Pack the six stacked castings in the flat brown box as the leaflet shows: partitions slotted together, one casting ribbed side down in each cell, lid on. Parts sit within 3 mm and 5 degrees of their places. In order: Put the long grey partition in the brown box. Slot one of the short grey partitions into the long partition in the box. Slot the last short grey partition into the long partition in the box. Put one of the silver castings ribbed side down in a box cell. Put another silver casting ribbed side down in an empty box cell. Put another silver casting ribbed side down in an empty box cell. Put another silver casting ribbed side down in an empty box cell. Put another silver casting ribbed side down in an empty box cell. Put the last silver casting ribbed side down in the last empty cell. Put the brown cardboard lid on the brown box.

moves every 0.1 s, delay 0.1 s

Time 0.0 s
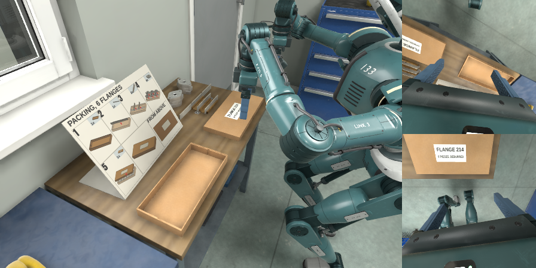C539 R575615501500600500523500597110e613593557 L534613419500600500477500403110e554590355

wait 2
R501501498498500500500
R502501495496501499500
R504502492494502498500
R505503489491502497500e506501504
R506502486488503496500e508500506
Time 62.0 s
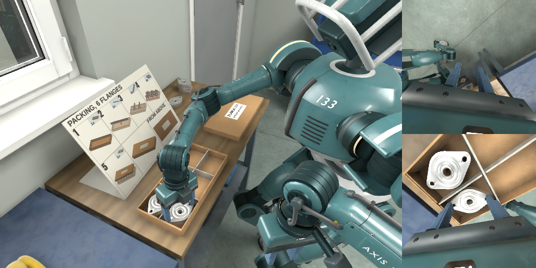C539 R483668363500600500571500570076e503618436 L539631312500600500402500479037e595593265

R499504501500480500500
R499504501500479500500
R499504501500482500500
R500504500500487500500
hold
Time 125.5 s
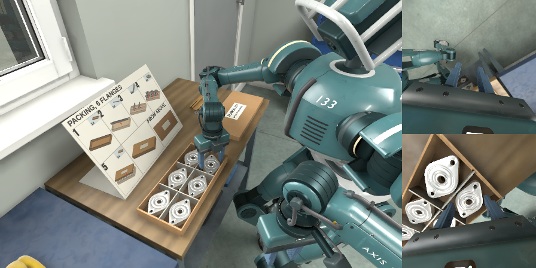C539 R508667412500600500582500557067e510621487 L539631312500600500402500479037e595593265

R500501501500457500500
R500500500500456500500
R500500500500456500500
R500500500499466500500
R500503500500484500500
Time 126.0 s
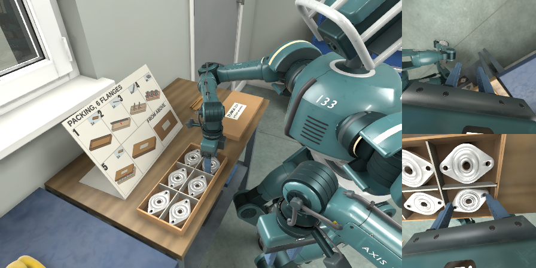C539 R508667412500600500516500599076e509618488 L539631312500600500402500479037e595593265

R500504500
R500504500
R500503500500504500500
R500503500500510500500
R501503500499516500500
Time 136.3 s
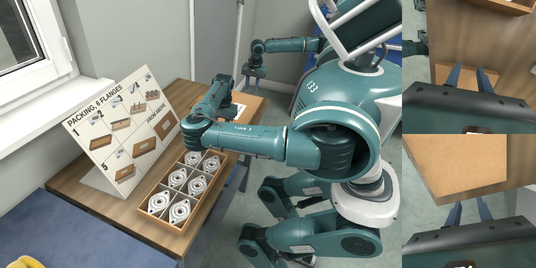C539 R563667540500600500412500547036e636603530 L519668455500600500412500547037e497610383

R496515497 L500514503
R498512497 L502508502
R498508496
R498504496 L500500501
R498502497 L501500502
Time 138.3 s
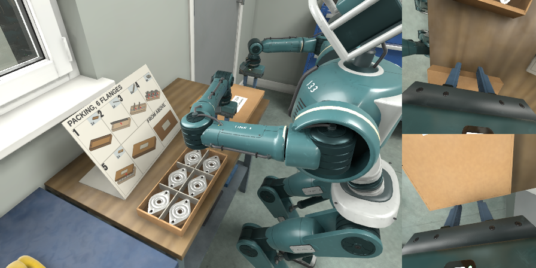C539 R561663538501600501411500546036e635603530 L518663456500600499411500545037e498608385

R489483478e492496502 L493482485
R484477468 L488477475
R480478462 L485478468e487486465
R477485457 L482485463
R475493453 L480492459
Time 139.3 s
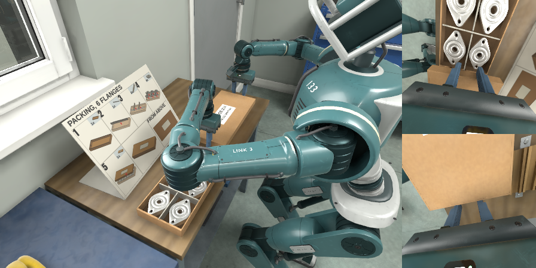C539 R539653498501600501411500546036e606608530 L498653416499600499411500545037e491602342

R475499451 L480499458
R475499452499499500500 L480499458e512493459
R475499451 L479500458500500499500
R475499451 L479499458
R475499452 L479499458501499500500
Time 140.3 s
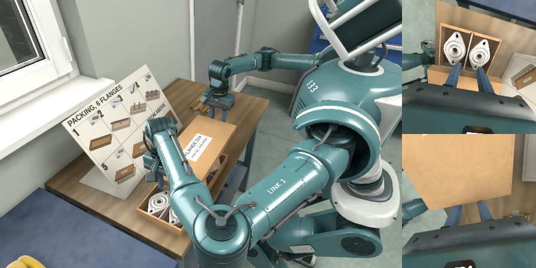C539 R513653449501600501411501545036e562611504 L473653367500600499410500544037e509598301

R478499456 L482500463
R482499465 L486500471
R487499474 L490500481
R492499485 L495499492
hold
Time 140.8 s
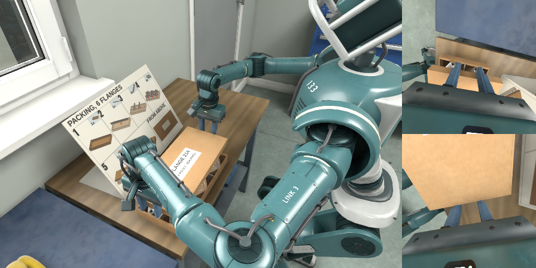C539 R505653434501600501410501544036e553610491 L465653352500600499410500544037e515597296

R499499496
R499499496
hold
L502500503501500499500
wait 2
R504499494 L505500502501501499500
R509500492499501501500 L508501501
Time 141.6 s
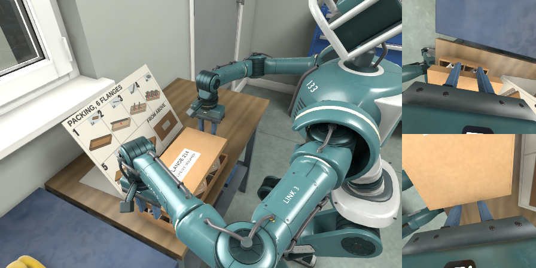C539 R506653434501600501410501544036e553610491 L466653351500600499410500544037e515597295

R507500493 L507501502501501499500
hold
hold
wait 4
R499507496500500501500 L503509503502500500500
R500514495501500502500 L503518502
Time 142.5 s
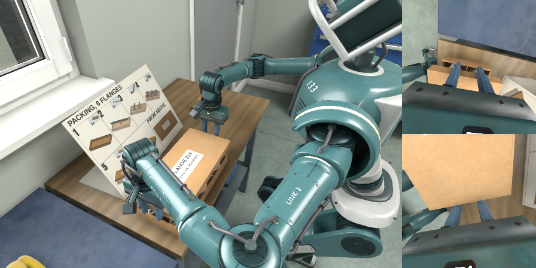C539 R508654433501600501411500545036e553612491 L467654351500600500411500545037e516597294

R500517494501500502500 L503522502503500501500
R500516495501500502500 L503520502503500501500
R499513495 L502515503
R499509496 L502511504
R499505498 L501505505
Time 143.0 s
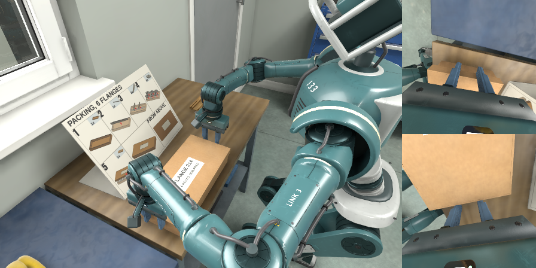C539 R509662432499600504411497545036e554615490 L467664350498600502411497545037e517598293

R498501499 L501501506
R498499500 L501500507
R498499499 L501500507
R498500498
R498501497
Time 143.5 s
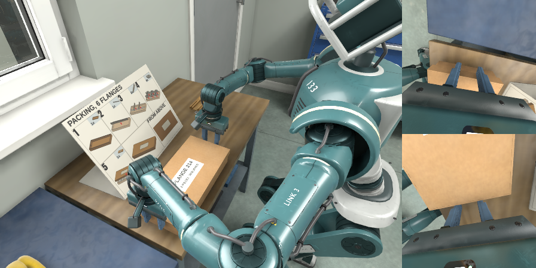C539 R508663433499600504411497545036e554615491 L467665351498600502411497545037e517599294

L502500504
R499501497498500501500 L502501504
L502501504500500499500
R498501497498500500500
hold
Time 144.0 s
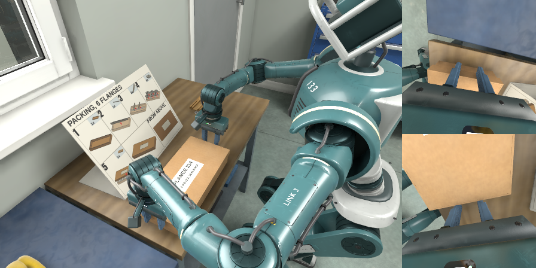C539 R508664433499600503411498545036e555616491 L467665351498600501411498545037e516599294

R499501496 L501501504
L501501504501500499500
R499501497498500500500 L502501504
R498501497 L502501504500500499500
hold
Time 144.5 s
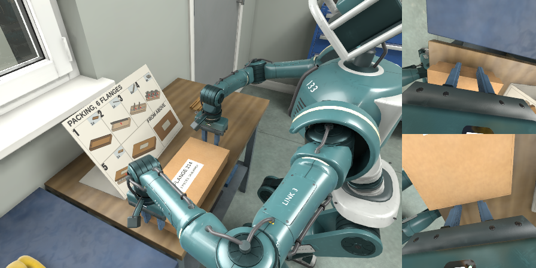C539 R508665433500600502411499545036e555617491 L467666351499600501411499545037e516599295

R499500497
R499501497498500500500
L502501504500500499500
R499501497
R499503496 L502503503
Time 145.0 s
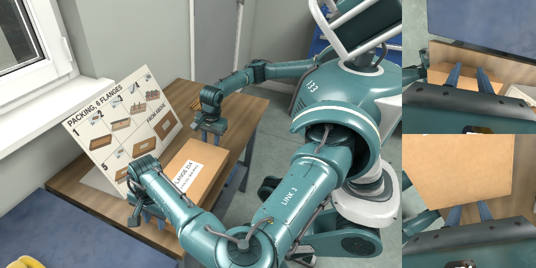C539 R508666433501600501411501545036e555617491 L467666351499600499411500545037e515599295

R499505495 L503506502501500499500
R499508495 L502509502
R499510496 L502511503
R499507497 L502507504
hold
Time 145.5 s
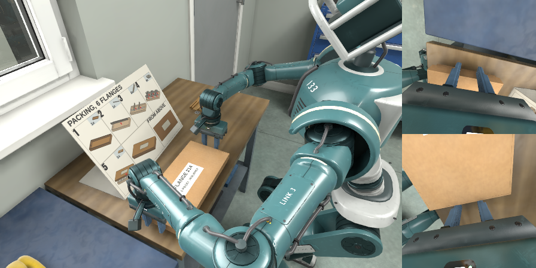C539 R508670433501600501411501545036e556619491 L467670350500600499411500545037e515600295

hold
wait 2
R501500501 L500502499
R503498505 L498499495
R503490507 L497491493
R502481506500500500508 L497481495500500500508
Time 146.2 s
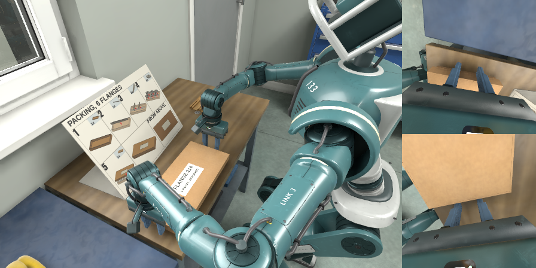C539 R509668435501600500411500545036e557619493 L466668349500600500411500545037e516600295

R502474505e499485507 L497474496
R503470506500500500529e499482508 L497469495500500500528
R504463508e499479508 L497463492
R504459509500500500528e500470511 L496459491500500500527
R504464508e500470509 L496464492
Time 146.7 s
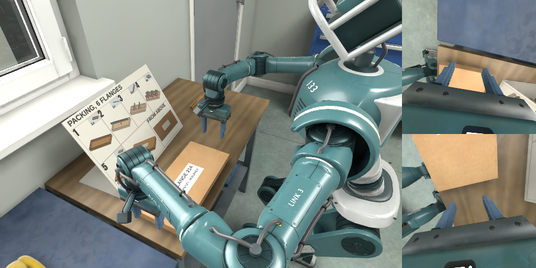C539 R511649438500600500411500545070e556607497 L465649345500600500411500545071e518596293

R503475506e502477508 L497475494
R502486503e501486504 L498487497
hold
hold
L500500500
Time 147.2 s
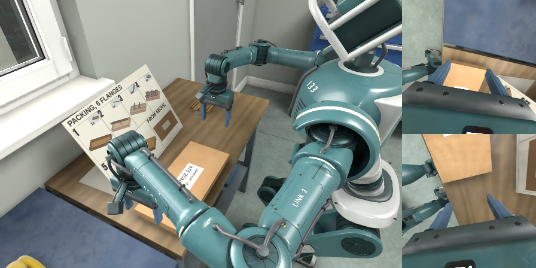C539 R512642440500600500411500545080e557600499 L464643344500600500411500545080e518596293

hold
hold
hold
hold
hold
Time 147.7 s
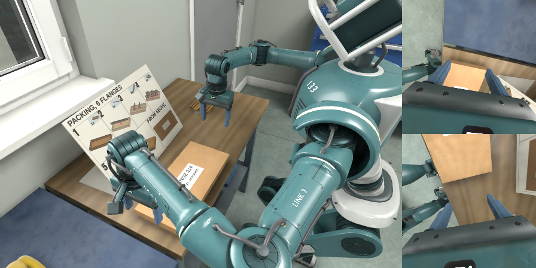C539 R512642440500600500411500545080e557601499 L464643344500600500411500545080e518596293

hold
hold
hold
hold
hold
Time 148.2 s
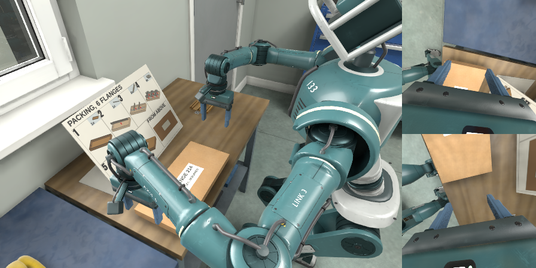C539 R512642440500600500411500545080e557601499 L464643344500600500411500545080e518596293

done
